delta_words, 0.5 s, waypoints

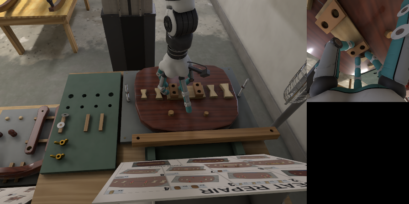R 73 510 463, 1 100 -1, -100 1 -6, 41, tips 0 -28 147, 112 -36 130, 17 23 147, -17 23 147, -112 -36 130. Base. Camera 1435, 0 79 61, 100 -1 0

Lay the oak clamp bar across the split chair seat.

R up 12 near 1 open 1i500500500m500501500r500500500l499500499 B500500500
